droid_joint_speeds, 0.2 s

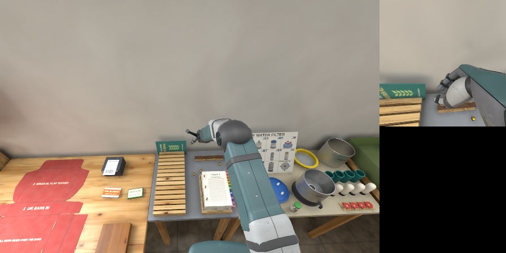R joints -20 64 78 -1 47, 711 268 221, 2 47 -88, 95 -28 -13, 13, tips 15 33 125, 21 61 125, 4 61 126. Torso joints 873. Base. Camera 21 185 1028, 71 11 -70, 15 -99 0

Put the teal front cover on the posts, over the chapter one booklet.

[-0.15, 0.58, -1.17, 0.61, -0.93, 0.87, 0.000, 0.000, 0.000, 0.000, 0.000, 0.000, 0.000, 0.000, 0.000, 0.000, 0.000, 0.000, 0.00]
